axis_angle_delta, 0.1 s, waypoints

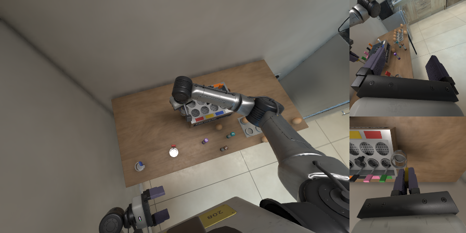R 471 -152 253, 1 0 -100, -11 99 0, 8. L 111 65 311, -8 -98 -18, -82 16 -54, 94. Base. Camera 211 -20 901, 32 -12 -94, -36 -93 0

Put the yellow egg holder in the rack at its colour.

right position: -2.4 -10.4 0.1; rotation: 0.00 0.01 1.00 60.9; gripper: 0.0
left position: 0.1 0.0 -0.1; rotation: -0.03 -0.43 -0.90 0.1
base: 0.0 0.0 0.0
